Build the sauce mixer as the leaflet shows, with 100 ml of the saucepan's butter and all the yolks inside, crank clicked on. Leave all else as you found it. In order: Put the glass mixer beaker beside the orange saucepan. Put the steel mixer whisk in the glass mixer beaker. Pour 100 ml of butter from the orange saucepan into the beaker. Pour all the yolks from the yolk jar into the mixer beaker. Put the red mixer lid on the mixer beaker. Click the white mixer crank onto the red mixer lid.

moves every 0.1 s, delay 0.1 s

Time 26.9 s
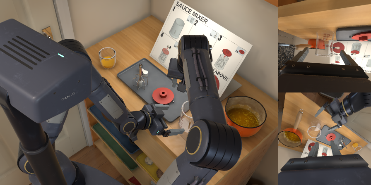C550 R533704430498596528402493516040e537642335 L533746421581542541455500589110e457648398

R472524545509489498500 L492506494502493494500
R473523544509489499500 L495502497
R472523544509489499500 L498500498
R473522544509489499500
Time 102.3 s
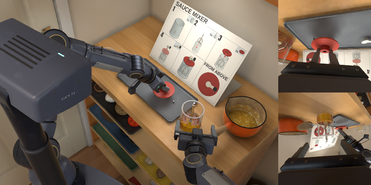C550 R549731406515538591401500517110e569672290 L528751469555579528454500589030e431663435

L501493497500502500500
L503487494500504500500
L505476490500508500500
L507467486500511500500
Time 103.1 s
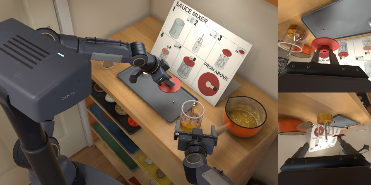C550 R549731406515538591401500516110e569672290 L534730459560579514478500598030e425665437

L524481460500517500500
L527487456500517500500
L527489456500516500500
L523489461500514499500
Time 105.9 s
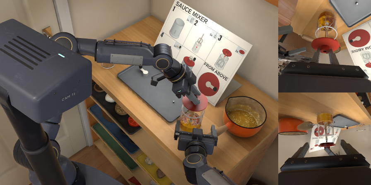C550 R549731406515538591401500517110e569672290 L553724429560579489519500598030e440670438

L499512501e502509506
L498511500e501509506
L498508500e501505503
L499504499e501502501
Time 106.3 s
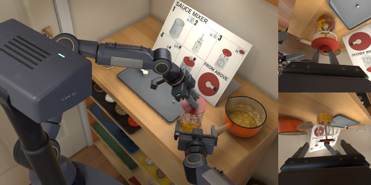C550 R549731406515538591401500517110e569672290 L553729430560579489519500598030e440673440

L499502499e501502501
L499501500e501501501
Le501501501
hold
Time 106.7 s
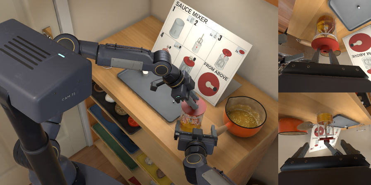C550 R549731406515538591401500517110e569672290 L553731430560579489519500598030e440673440

hold
hold
hold
L499500499
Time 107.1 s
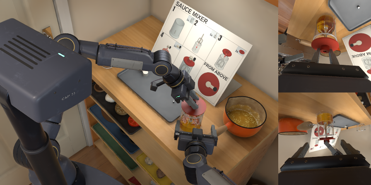C550 R549731406515538591401500517110e569672290 L553731430560579489519500598030e440673440

hold
L499501499499501500500
L498502499
L498504500500500500500
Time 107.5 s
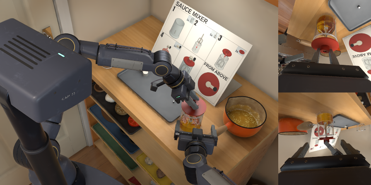C550 R549731406515538591401500517110e569672290 L553731429560579488519501598030e441674440

L499504499
L499503499
L499502499
L499501500
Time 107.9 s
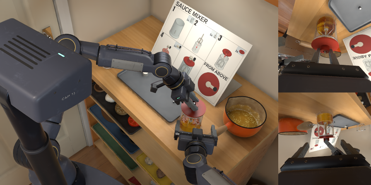C550 R549731406515538591401500517110e569672290 L553733429560579488519500598030e441675440

hold
hold
hold
hold
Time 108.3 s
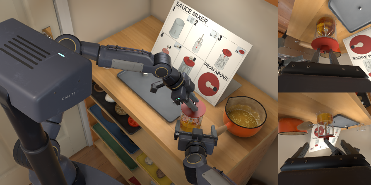C550 R549731406515538591401500517110e569672290 L553734429560579488519500598030e441675441

L499500499
L499501499
L498502499
L498501500
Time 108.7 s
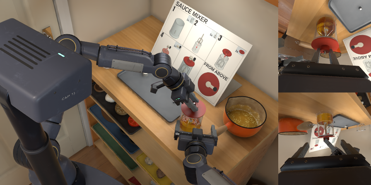C550 R549731406515538591401500517110e569672290 L554734429560579488519500598030e441675441

L499501500
L499501500500500500521
hold
hold
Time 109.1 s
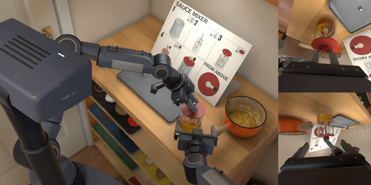C550 R549731406515538591401500517110e569672290 L553735429560579488519500598030e441675441

hold
hold
hold
hold
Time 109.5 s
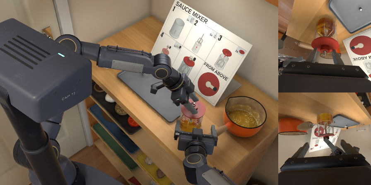C550 R549731406515538591401500517110e569672290 L553735429560579488519500598051e441675441

hold
hold
hold
hold
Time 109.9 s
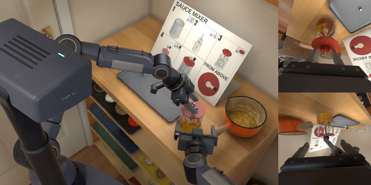C550 R549731406515538591401500517110e569672290 L553735429560579488519500598051e441675441

hold
hold
hold
hold
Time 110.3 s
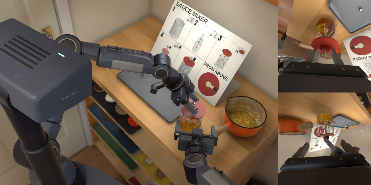C550 R549731406515538591401500517110e569672290 L553735429560579488519500598051e441675441

hold
hold
hold
hold
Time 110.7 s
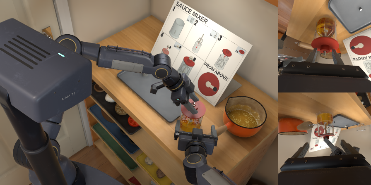C550 R549731406515538591401500517110e569672290 L553735429560579488519500598051e441675441

hold
hold
hold
hold
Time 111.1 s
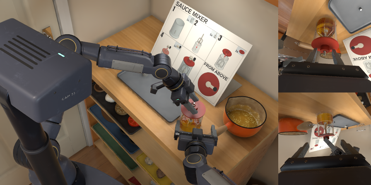C550 R549731406515538591401500517110e569672290 L553735429560579488519500598051e441675441

hold
hold
hold
hold
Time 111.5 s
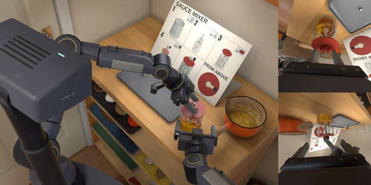C550 R549731406515538591401500517110e569672290 L553735429560579488519500598051e441675441

hold
hold
hold
hold
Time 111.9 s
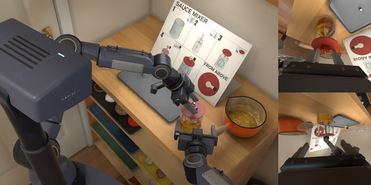C550 R549731406515538591401500517110e569672290 L553735429560579488519500598051e441675441

hold
hold
hold
hold
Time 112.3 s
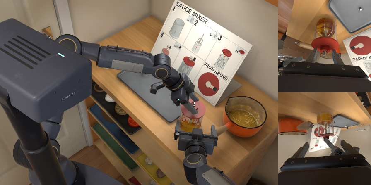C550 R549731406515538591401500517110e569672290 L553735429560579488519500598051e441675441

hold
hold
hold
hold
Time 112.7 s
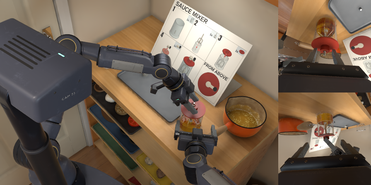C550 R549731406515538591401500517110e569672290 L553735429560579488519500598051e441675441

hold
hold
hold
hold
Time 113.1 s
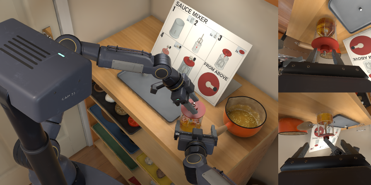C550 R549731406515538591401500517110e569672290 L553735429560579488519500598051e441675441

hold
hold
hold
hold
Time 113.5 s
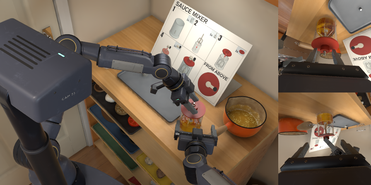C550 R549731406515538591401500517110e569672290 L553735429560579488519500598051e441675441

hold
L497495499
L495491500
L493484501
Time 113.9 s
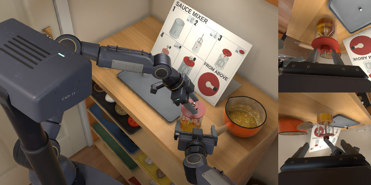C550 R549731406515538591401500517110e569672290 L553734429560579488519500598051e440674440

L491479502500499500500
L488478505500496500500
L487481509500492500500
L488487514500487500500
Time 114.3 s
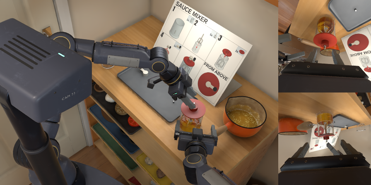C550 R549731406515538591401500516110e569672290 L549726431560579490515501599051e435669438

L489493518500482500500
L488500521500478500500
L488504524500475500497
L488505525501473500500
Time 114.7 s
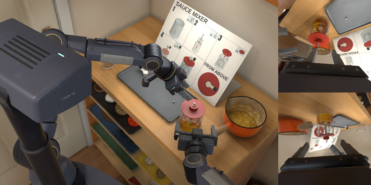C550 R549731406515538591401500517110e569672290 L544724439560579507487501599051e432660431

L488505525501473500500
L487505525500473500500e508487483
L486506525500473500500e510491485
L486506525501473500500e513493486
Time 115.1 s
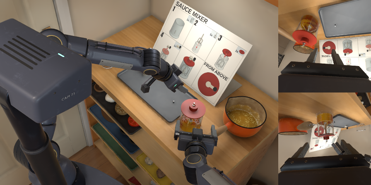C550 R549731406515538591401500517110e569672290 L540727451553579531449501586048e436654423

L486505523501473500500
L485505524500473500500
L485505523500473500500
L485506523500473500497
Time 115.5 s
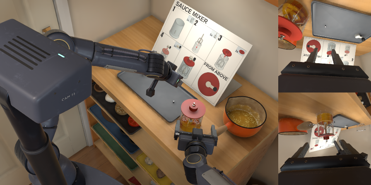C550 R549731406515538591401500517110e569672290 L534729461536579549420500560048e442652419

L485506522500473500500
L484506522501473500500
L484506522501473500500
L485505521500474500500
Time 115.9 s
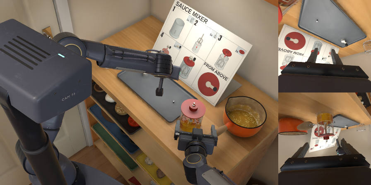C550 R549731406515538591401500517110e569672290 L528732471514579560403500523045e451655418

L484505521500474500500
L485506520501474500500e520517507
L484506520501473500500
L484507520500474500500
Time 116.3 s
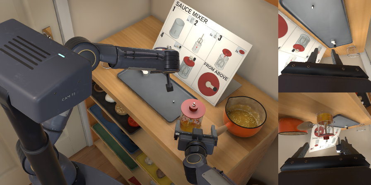C550 R549731406515538591401500517110e569672290 L522735480490579561401500483045e460662420

L485508519500476500500
L485514519500480500500
L486520518500485500500
L488524516500491500500
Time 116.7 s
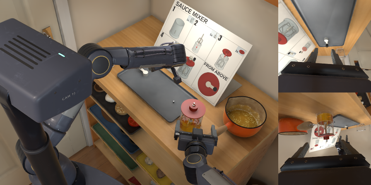C550 R549731406515538591401500517110e569672290 L516740489470579554412500452045e467672424

L491523512501496500500
L493519508
L495513505
L497506503
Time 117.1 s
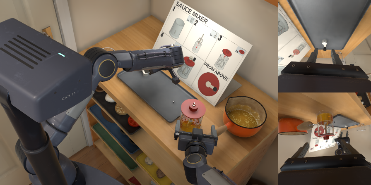C550 R549731406515538591401500517110e569672290 L512750493467579552416500446045e468676426

hold
hold
hold
hold
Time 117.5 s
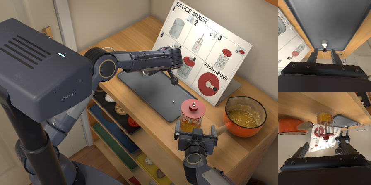C550 R549731406515538591401500517110e569672290 L512751494467579552415500447045e468676427

hold
hold
hold
hold
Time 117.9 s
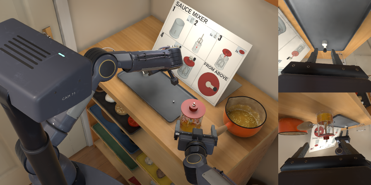C550 R549731406515538591401500517110e569672290 L512751494467579552415500447045e468676427

hold
hold
hold
hold
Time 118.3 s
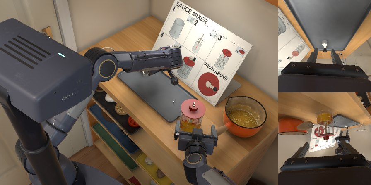C550 R549731406515538591401500517110e569672290 L512751494467579552415500447045e468676427

hold
hold
hold
hold
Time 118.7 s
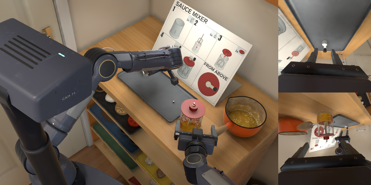C550 R549731406515538591401500517110e569672290 L512751494467579552415500447045e468676427

hold
hold
hold
hold
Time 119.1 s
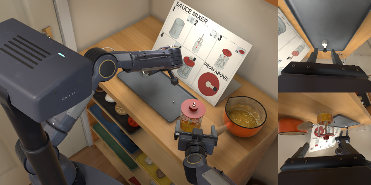C550 R549731406515538591401500517110e569672290 L512751494467579552415500447045e468676427

hold
hold
hold
hold
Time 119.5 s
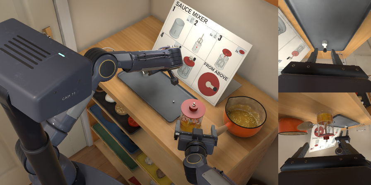C550 R549731406515538591401500517110e569672290 L512751494467579552415500447045e468676427

hold
hold
hold
hold
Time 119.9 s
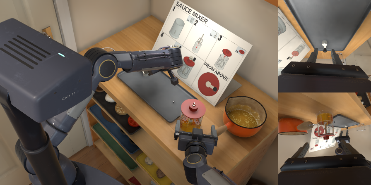C550 R549731406515538591401500517110e569672290 L512751494467579552415500447045e468676427

hold
hold
hold
hold
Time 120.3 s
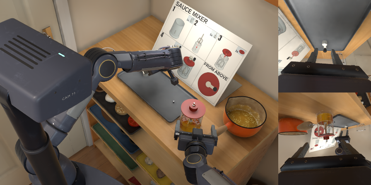C550 R549731406515538591401500517110e569672290 L512751494467579552415500447045e468676426

hold
hold
hold
hold
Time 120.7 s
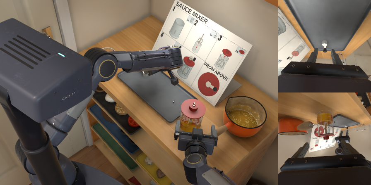C550 R549731406515538591401500517110e569672290 L512751494467579552415500447045e468676427

hold
hold
hold
L497503501
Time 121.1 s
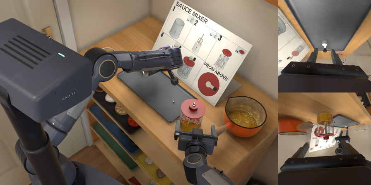C550 R549731406515538591401500517110e569672290 L512751494467579552415500447045e468676426

L496507504
L494513508500501500500
L492518511
L490521512500502500500
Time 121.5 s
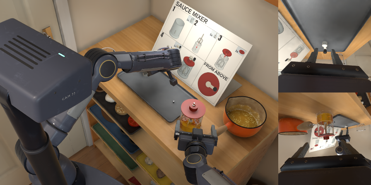C550 R549731406515538591401500517110e569672290 L511755496467579553415500447045e468679429

L491519512
L492516510
L494512508
L496506505
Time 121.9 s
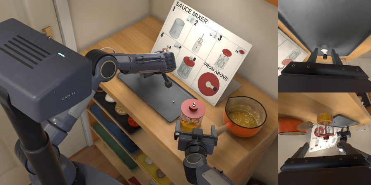C550 R549731406515538591401500517110e569672290 L507763501468579553414500449045e467683431

L497503502
hold
L499500500
L499499500500500500460
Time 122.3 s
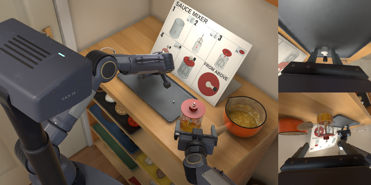C550 R549731406515538591401500517110e569672290 L507764502468579553414500449045e467683432

L499499499500500500460
L499499499500500499460
hold
L499499500500500500460
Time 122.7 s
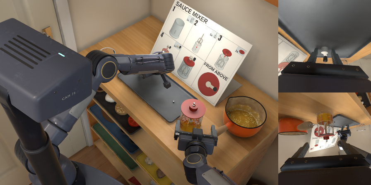C550 R549731406515538591401500517110e569672290 L507764502468579553414500449035e467683432

L499500500500500500472
hold
hold
L499499499
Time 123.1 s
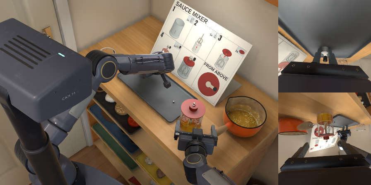C550 R549731406515538591401500517110e569672290 L507764503468579553414500449023e467683432

L499497499
L499494500
L499489500
L498485499
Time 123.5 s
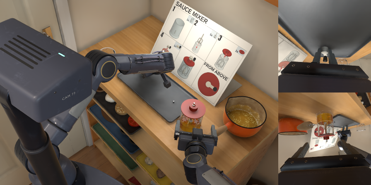C550 R549731406515538591401500517110e569672290 L507763503468579553414500449023e467682431

L498482499
L499483500e495496501
L499486500
L498491500
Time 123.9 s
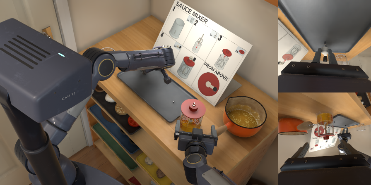C550 R549731406515538591401500516110e569672290 L507756502469579553414500449023e465679431

L499495499
hold
hold
hold
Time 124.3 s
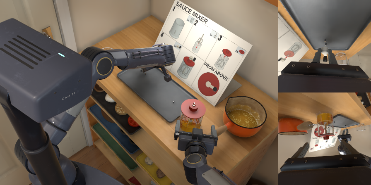C550 R549731406515538591401500517110e569672290 L507754502468579553414500449023e465679431

hold
hold
hold
hold
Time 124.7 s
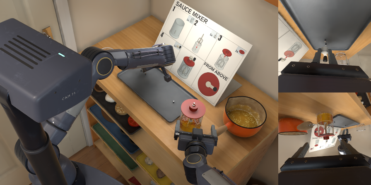C550 R549731406515538591401500517110e569672290 L507754502468579553414500449023e465679431

hold
hold
hold
hold
